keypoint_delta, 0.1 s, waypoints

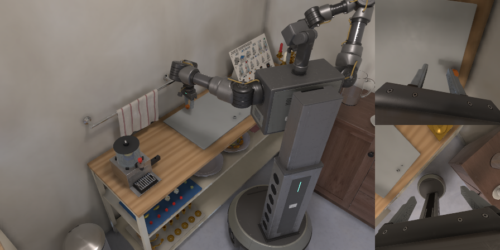R 595 919 1568, 0 100 0, 97 0 24, 110. L -34 1252 1612, 0 100 -1, -60 0 80, 47. Base. Camera 2094, -2 66 75, 100 4 0

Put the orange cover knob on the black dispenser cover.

R500500499 L501528554497501498504501504
